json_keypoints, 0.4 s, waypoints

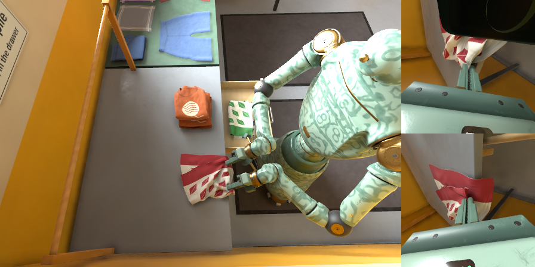R 537 33 833, 70 0 -71, -71 1 -70, 2. L 563 149 831, 79 -2 -61, -60 14 -79, 4. Base. Camera 737 320 1896, -9 -40 -91, -97 24 -1
{"right": {"points": [452.5, 33.8, 918.7, 544.4, 33.3, 840.7, 528.7, 33.5, 825.4]}, "left": {"points": [467.8, 151.7, 904.1, 555.9, 151.0, 821.8, 570.2, 147.8, 840.5]}, "base": [0.0, 0.0, 0.000]}

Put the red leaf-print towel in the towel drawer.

{"right": {"points": [453.1, 39.1, 935.7, 534.1, 36.4, 846.5, 516.4, 37.1, 833.2]}, "left": {"points": [467.7, 151.8, 904.1, 557.0, 150.8, 823.3, 569.0, 148.1, 839.1]}}
